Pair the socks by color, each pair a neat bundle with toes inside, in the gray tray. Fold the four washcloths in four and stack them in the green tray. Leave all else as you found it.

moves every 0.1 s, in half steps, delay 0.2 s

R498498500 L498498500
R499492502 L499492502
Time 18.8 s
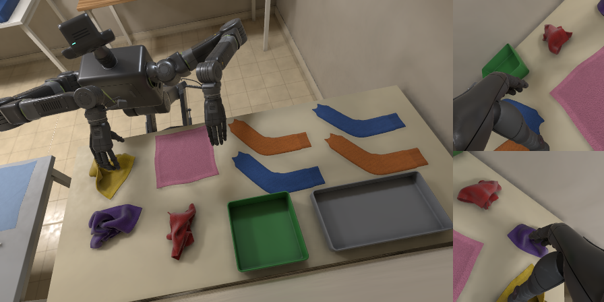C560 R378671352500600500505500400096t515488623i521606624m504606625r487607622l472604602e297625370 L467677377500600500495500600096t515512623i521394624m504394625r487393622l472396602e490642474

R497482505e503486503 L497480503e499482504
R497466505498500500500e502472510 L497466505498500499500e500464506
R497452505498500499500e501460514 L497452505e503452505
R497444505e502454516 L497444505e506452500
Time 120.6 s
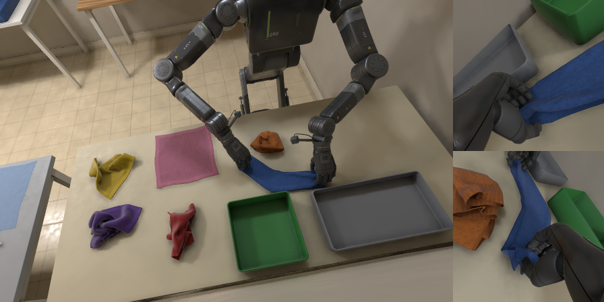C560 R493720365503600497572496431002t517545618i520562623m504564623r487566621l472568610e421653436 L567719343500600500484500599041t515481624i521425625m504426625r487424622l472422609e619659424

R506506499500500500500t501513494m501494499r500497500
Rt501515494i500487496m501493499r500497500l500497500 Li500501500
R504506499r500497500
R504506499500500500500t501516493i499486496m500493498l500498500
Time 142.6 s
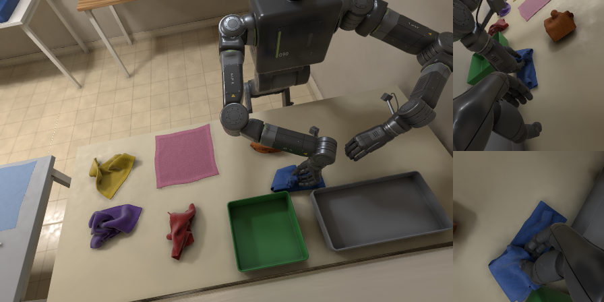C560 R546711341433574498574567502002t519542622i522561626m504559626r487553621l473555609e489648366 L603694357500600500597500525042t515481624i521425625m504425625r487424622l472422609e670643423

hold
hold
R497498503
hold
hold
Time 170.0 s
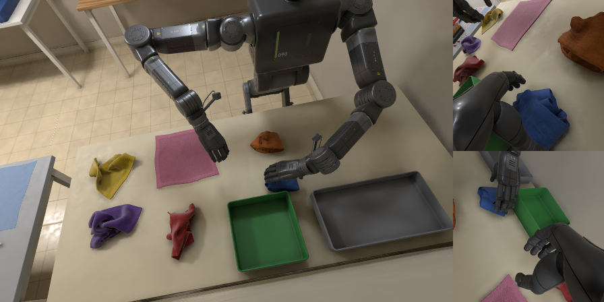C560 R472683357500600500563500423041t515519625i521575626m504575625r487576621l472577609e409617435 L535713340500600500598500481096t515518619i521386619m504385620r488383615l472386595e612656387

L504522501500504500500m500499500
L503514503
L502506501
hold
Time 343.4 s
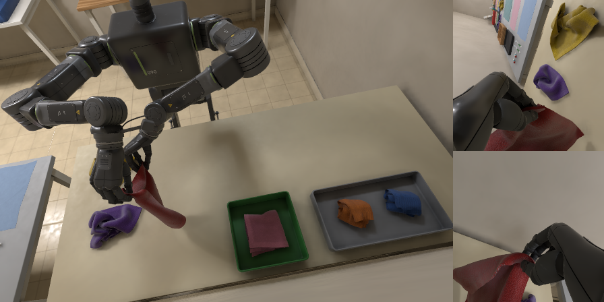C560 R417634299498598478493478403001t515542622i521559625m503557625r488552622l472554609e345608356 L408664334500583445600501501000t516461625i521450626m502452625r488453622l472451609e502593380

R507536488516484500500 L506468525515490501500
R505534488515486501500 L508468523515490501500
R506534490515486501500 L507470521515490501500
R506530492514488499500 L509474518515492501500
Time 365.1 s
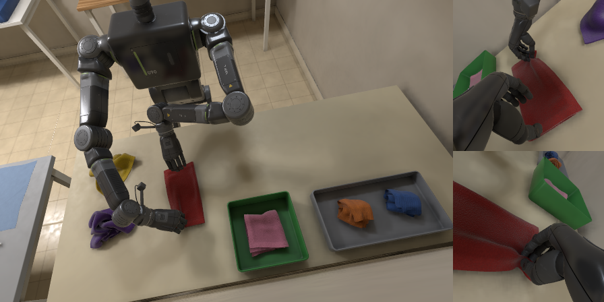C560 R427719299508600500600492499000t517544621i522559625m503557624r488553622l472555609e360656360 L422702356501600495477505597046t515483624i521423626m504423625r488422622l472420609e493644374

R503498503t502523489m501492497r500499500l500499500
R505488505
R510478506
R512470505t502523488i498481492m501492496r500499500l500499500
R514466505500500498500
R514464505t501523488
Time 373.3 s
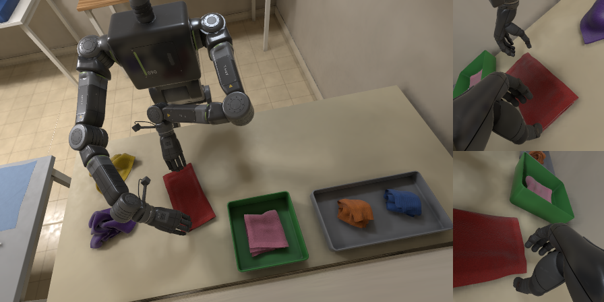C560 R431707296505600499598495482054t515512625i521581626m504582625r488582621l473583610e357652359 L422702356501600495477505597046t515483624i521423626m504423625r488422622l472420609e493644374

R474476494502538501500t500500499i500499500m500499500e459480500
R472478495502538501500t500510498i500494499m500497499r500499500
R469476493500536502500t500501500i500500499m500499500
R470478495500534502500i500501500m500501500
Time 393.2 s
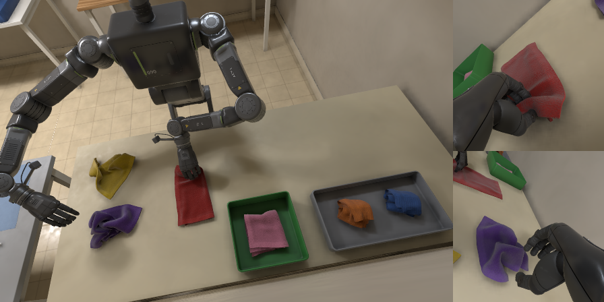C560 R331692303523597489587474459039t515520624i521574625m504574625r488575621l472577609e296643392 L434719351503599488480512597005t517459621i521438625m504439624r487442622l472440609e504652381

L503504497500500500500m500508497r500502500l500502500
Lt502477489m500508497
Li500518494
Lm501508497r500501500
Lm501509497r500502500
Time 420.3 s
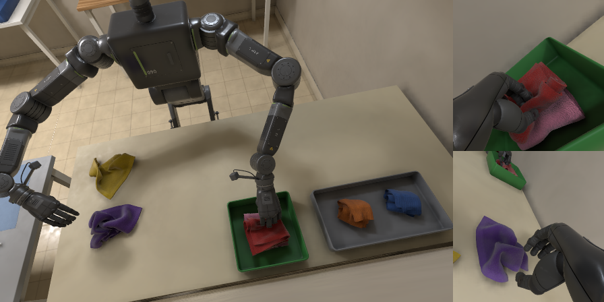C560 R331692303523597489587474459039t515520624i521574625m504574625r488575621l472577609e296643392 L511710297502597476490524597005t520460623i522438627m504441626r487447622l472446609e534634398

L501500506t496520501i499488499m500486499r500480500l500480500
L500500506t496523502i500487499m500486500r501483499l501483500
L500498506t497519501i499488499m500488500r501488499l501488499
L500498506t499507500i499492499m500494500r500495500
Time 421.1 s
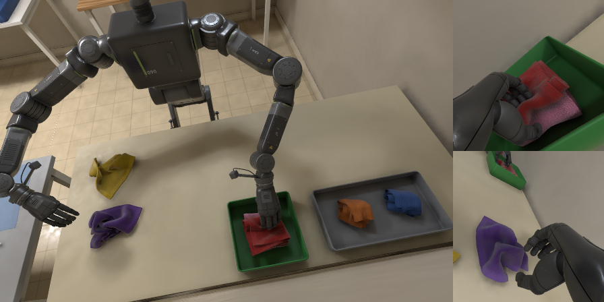C560 R331692303523597489587474459039t515520624i521574625m504574625r488575621l472577609e296643392 L511710299502597476490524597046t515483624i521422625m504423625r487424622l472422609e535634399

L502498508t500502500i500499500m500499500r500498500l500498500
L502496508
L500494508
L500486506
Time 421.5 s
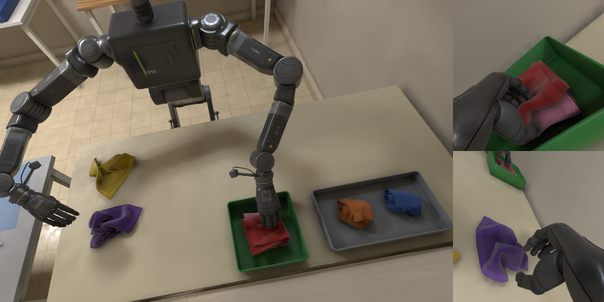C560 R331692303523597489587474459039t515520624i521574625m504574625r488575621l472577609e296643392 L510710300502597476490524597044t515483624i521424625m504423625r487423622l472421609e536635400

L500478506500502500500
L500472506
L500468508
L498458509
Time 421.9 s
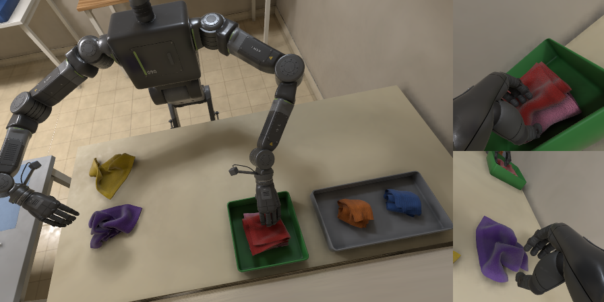C560 R331692303523597489587474459039t515520624i521574625m504574625r488575621l472577609e296643392 L510708301502597476491524597046t515484624i521423625m504423625r487422622l472420609e537633401

L494450510502502500500
L488442511e507458504
L484434512504504501500
L485430514
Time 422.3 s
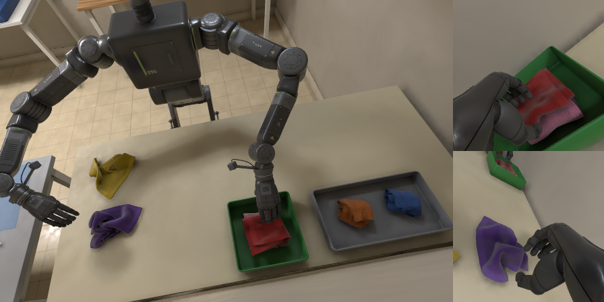C560 R331692303523597489587474459039t515520624i521574625m504574625r488575621l472577609e296643392 L509699303502597476492524597046t515484624i521423625m504423625r487422622l472420609e539629403

L483432513
L484444512502502500500
L488456509
L495474505502502500500
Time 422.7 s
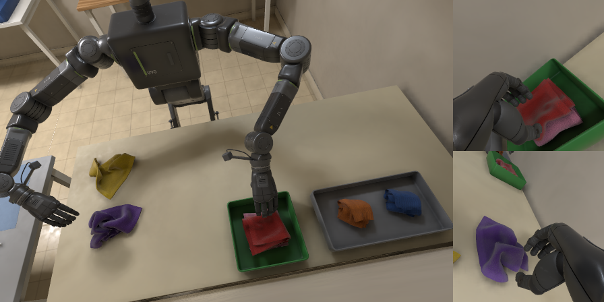C560 R331692303523597489587474459039t515520624i521574625m504574625r488575621l472577609e296643392 L506686305501598478493522597046t515484624i521423625m504423625r487422622l472420609e541621405

hold
hold
hold
hold
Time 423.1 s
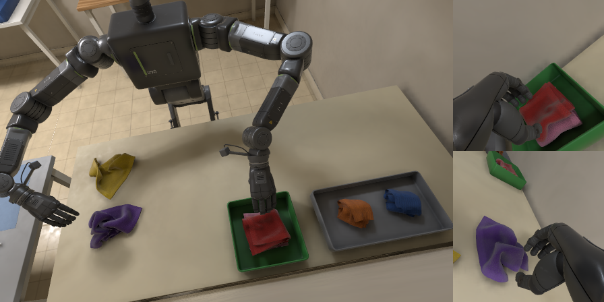C560 R331692303523597489587474459039t515520624i521574625m504574625r488575621l472577609e296643392 L505682306502598479494521598046t515484624i521423625m504423625r487422622l472420609e541618405

R500498502 L478500503t500499500r500501500l500501500
R500500502 L454500505500502500500i500501500m500501500
R500502500500498500500 L430500507500506500500e481496474
R500502500 L419500508500506500500
R500502500 L409500508502506501500
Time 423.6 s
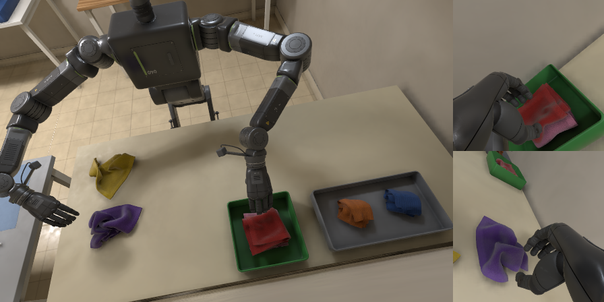C560 R331692303523597489587474459039t515520624i521574625m504574625r488575621l472577609e296643392 L500682306501598479495521598045t515483624i521423625m504423625r487423622l472421609e540618404

R500502500498498500500 L400504511502508501500
R502502500 L391502511502508500500e454500450
R502502500500498500500 L386504512502508500500e450500449
R502504500 L383502511500508500500e441502445
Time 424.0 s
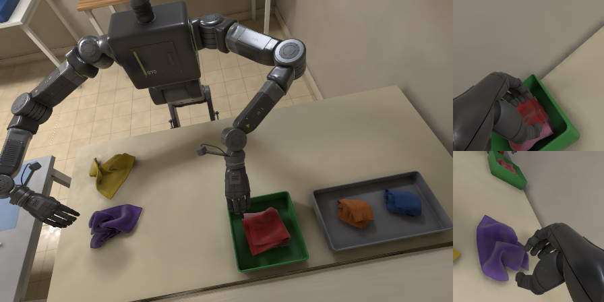C560 R331693303524597489588474460039t515520624i521574625m504574625r488575621l472577609e297644391 L482683307500598480499520598044t515483624i521424625m504424625r487423622l472421609e535618397

R500504500500498500500 L383502511500508502500e437506448
R502506501 L385506510502508501500e434510449
R502502501500498500500 L389502509502508500500e428508452
R502506501500498500500 L395508510502508500500e425508455
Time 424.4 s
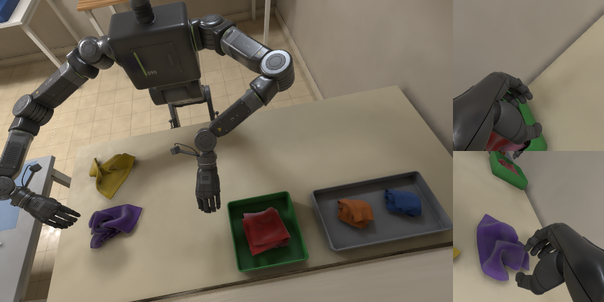C560 R331694302524597489588474461039t515520624i521574625m504574625r488575621l472577609e297645390 L462684309500598481504519598044t515483624i521424625m504424625r487423622l472421609e523619386

R500502500 L399502507500508502500e426506461
R502506501500498500500 L401512508502508501500e427512465
R502504501 L399512507502508500500e420514466
R502502501498498500500 L399514507502506500500e414516470
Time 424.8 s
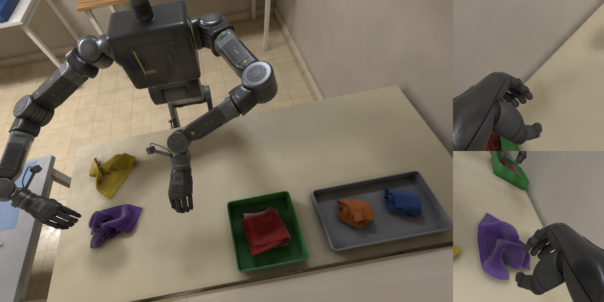C560 R331696302524596489589474462039t515520624i521574625m504574625r488575621l472577609e298645389 L437685310498599483510517598044t515483624i521424625m504424625r487423622l472421609e509620377

R502506501500498500500 L392520506502506500500e407520474
R502508501500498498500 L392526506502506500500e400526478
R502506501500498498500 L392526506502506500500e402526485
R500508502500498500500 L400528504502506500500e405542493
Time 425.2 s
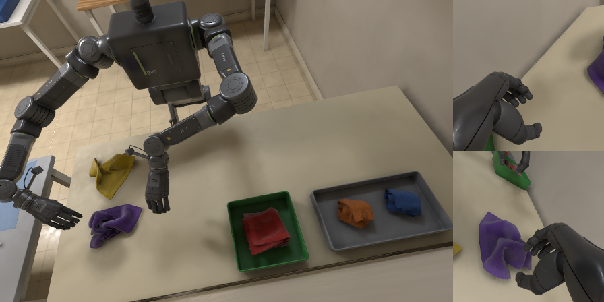C560 R331697302524596490589474463039t515520624i521574625m504574625r488575621l472577609e299646388 L416689311498599485515515598044t515483624i521424625m504424625r487423622l472421609e492624371

R502508501 L404528505502506501500e416566502
R502510501500498500500 L415532505502506501500e422578511
R502508501 L427532504502506500500e428576518
R502510501498496500500 L443530502502506500500e439560519
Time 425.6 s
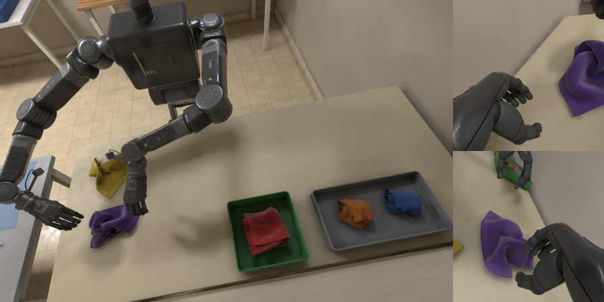C560 R331699302525596490589473464039t515520624i521574625m504574625r488575621l472577609e300647387 L394695311498599487519513597044t515483624i521424625m504424625r487423622l472421609e473632369

R502512501 L457530502502506500500e451548518
R502514501500498500500 L473528500500506500500
R504518501 L485530499
R504522501 L493530498e481526513
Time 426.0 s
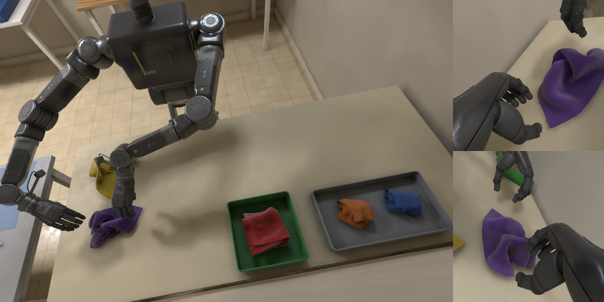C560 R331702301525596490590473466039t515520624i521574625m504574625r488575621l472577609e302648386 L382702312498599490523511597044t515483624i521424625m504424625r487423622l472421609e461644372

R506526500 L497530497500500502500e481534515
R506530500 L495532497
R509532502 L497530497
R507532502 L499528496
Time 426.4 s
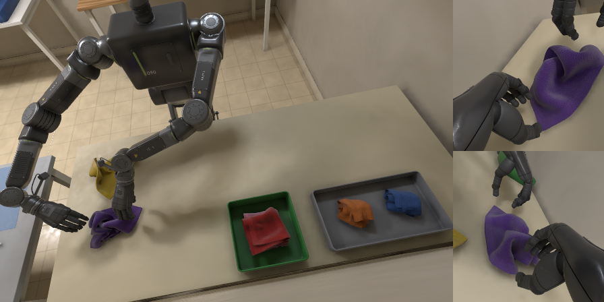C560 R332707301526596490590473467039t515520624i521574625m504574625r488575621l472577609e304651385 L379709311497599490525510596044t515483624i521424625m504424625r487423622l472421609e457650375

R509530502 L500526498
R506524500 L500520498
R506516500 L500514498
R502506501 L502508500
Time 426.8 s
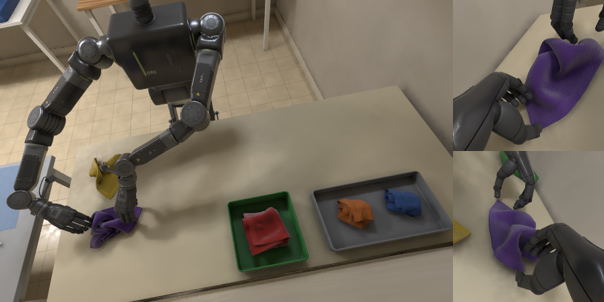C560 R333714301526596490590473466039t515520624i521574625m504574625r488575621l472577609e307654384 L378715310497599490525510596044t515483624i521424625m504424625r487423622l472421609e454654377

hold
hold
hold
hold
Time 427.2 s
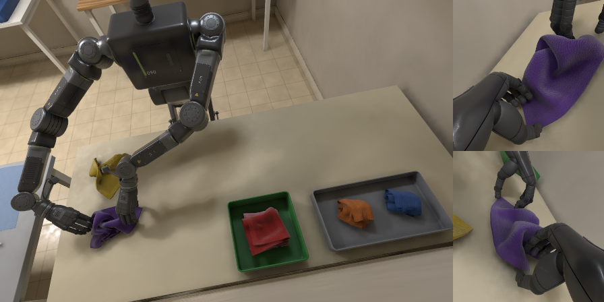C560 R333717301526596490590473467039t515520624i521574625m504574625r488575621l472577609e308655383 L378718309497599490525510596044t515483624i521424625m504424625r487423622l472421609e453655378

hold
R502500501501500504500 L500498502504500499500
R504502501502500508500 L500500500506500499500
R507502502 L500502500506500499500
R505502503 L502504501
R503504503 L503504503
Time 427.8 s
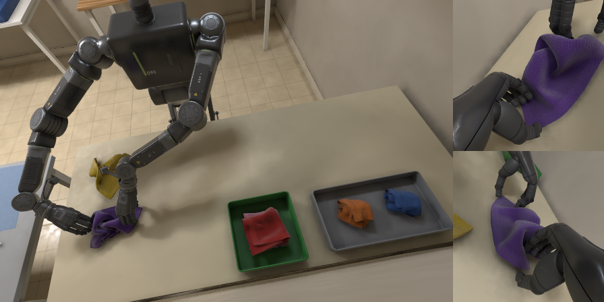C560 R334717300523597491591476466039t515520624i521574625m504574625r488575621l472577609e308655383 L378718309498600493525508597044t515483624i521424625m504424625r487423622l472421609e452654378

R502504501 L503504503
R502502501 L502504501
R505504503t500502500i500498500m500498500r500498500l500498500 L500504502t500498500i500502500m500502500r500503500l500503500
Rt500505499i500497499m500499500r500494500l500494500 L500504500t500494500i500503500m500501500r500506500l500506500
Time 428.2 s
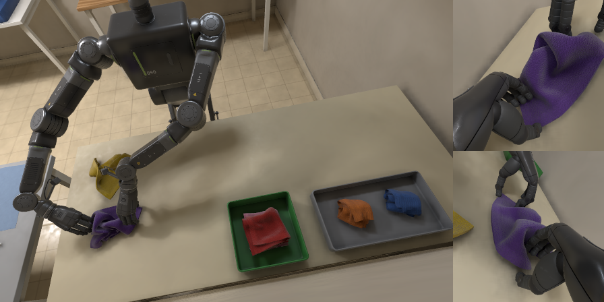C560 R334718300522597491591476466039t515520624i521574625m504574625r488575621l472577609e309655382 L378719309498600494525507597044t515483624i521424625m504424625r487423622l472421609e451655378

Rt501514498i500493499m500497500 Lt501482497i500509498m500504499
R504502501t502522495i499489498m500495499r500496500l500496500 L501504498t503471492i500515496m500508498r500504500l500504500
R504498501500500502500t502522494i499488498m500493499r500497500l500497500 L501502498t503471490i500517496m500510498r500504500l500504500
R502496501t502522492i499486497m500491498r500496500l500496500 L502500500502500500500i500513498m500509499r500505500l500505500
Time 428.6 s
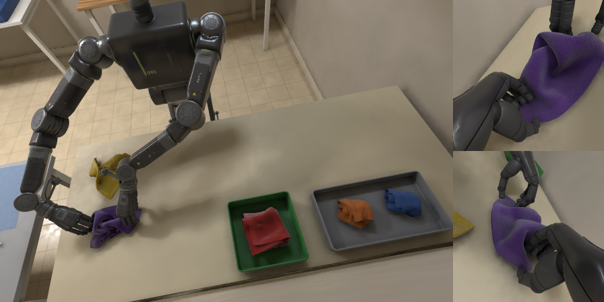C560 R334719300522597491591476466025t516529623i521568624m504571625r488569621l472572609e309656382 L378720309498600494525507597028t515471623i521430624m504427624r487428622l472427609e450655379

R503498503i500489497m500492498r500494500l500494500 L502500501t501490496i500510498m500507499r500506500l500506500
R503502503t501512495m500494499r500494500l500494500 L502502500t501491497r500506500l500506500
R504504501500500502500t501511496r500495500l500495500 L502502500i499511497m500505499r500505500l500505500
R504504499t501510496i500489497m500496500l500497500 L502502500502500500500t500492498r500504500
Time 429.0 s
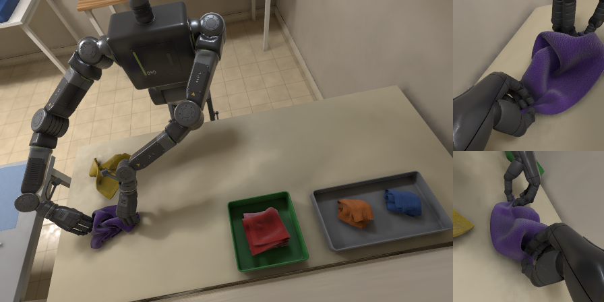C560 R334719300521597491591477466003t517544620i520561624m504562623r488564622l472566609e309656382 L378720308498600494525506597004t517456618i521438623m504436623r487435622l472433609e449654379

R504502499t501513494i500487496m500495499r500497500l500497500 L501502498t501489496i500512497m500505499l500502500
R504502501t501515494i499486496m500495499 L501502498t501486494i500514496m500506499r500502500l500502500
R504504501t501517492i499485495m500494498r500498500l500498500 L501504498t501485493m500507498r500502500l500503500
R504504501500500502500t501518492i499484495r500498500l500498500 L501504498502500500500t501484493i499515495r500503500
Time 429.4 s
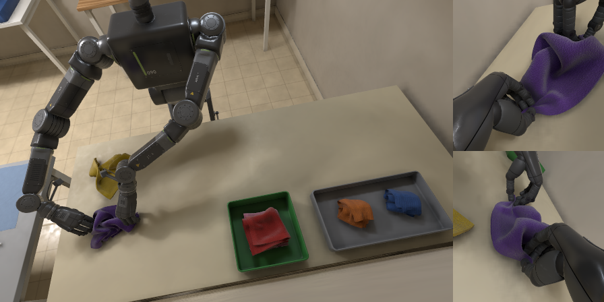C560 R335720300521597492591478466002t517544620i521561624m504561624r488560622l472562609e310656381 L377720307498600495525505597003t517456619i520439624m504438624r487439622l472437609e447654379

Rt502519491i499483494m501493498r500498500 L501502498t502483492m501507498l500502500
R504504501l501498500 L504502499t502482492i500515495l500502500
Rt502520491i500482494r500498500 Li500516494m501508497r500502500
R502504501500500502500t502520490m500493497 Lt502481491l500502500
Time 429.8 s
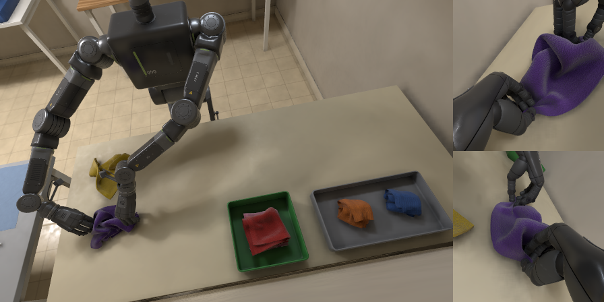C560 R335720300520598492591478466001t517544621i520561625m504559624r488557622l472559609e310656381 L377720307498600495525505597001t517456620i520440625m504440624r487442622l472440609e446654380

Rt502521490l500499500 Li499517494r500502500
Ri498481493m500492497r500499500l500498500 Lm500508497
R503506503r500499500
Rt501520490r500499500 Lt501480491i499517493m500508497r500501499l500501500
Rt502520491i500482493r500499500 Li499518493
R500500502500502502500t502521490i500481493 L504498501t502479490m500509496r500501500l500501500
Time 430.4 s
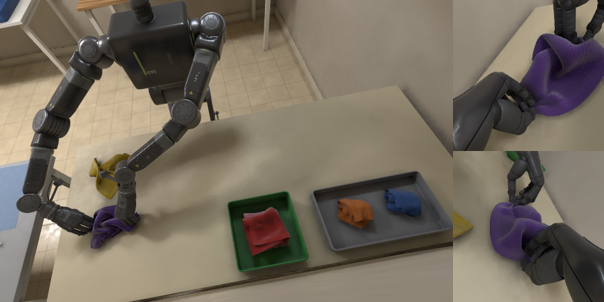C560 R335720300520598492592478466001t517543621i520561626m504558625r488554622l473556609e310656381 L377719307498600495525505597001t517456620i521440625m504440625r487445622l472443609e446654380

R501490504503508503500t502522489 L505490503500496498500l500501500
R502478508503514503500t502523489i498480493m500492497r500499500l500499500 L505476505498494499500r500501500
R500462510500518502500i498480492 L504462509496494501500i499519492l500501500
R501452512500520502500i499479492m501491496r500499500 L507452511496494501500t502479489m501509496r500501500
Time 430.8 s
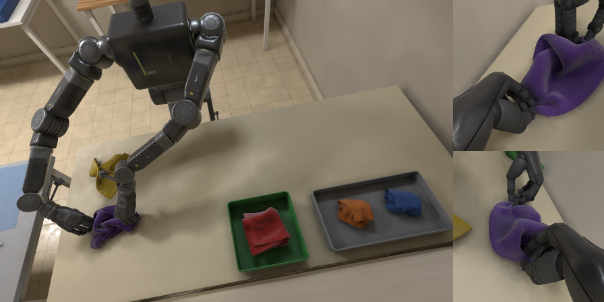C560 R335719300519598492591480463001t517543621i521561626m504558625r488554622l473556609e309656382 L377719307499600495524505597000t517455621i521440626m504441625r487446622l472444609e446653379

R501448512501522504500t503524488m501491496r500499500l500499500 L505450513496492501500
R502450510502522501500 L505450511496492501500
R500454510502522501500r500499500 L505454511496492501500e510478489
R502460508502520501500l500499500 L506460509498494499500
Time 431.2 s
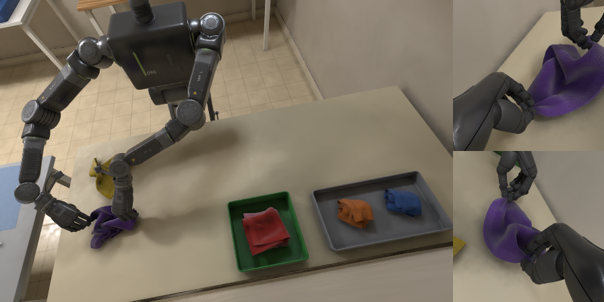C560 R335711302515598491585482450001t516543622i521561626m504558625r488552622l473554609e300651389 L378710308499600493519508598000t517455621i520440626m504441625r487447622l472445609e451651377

R502464508500516502500 L504466507498494499500
R501476506500510500500 L504478507
R501486504 L503486503i500520492
L502494501
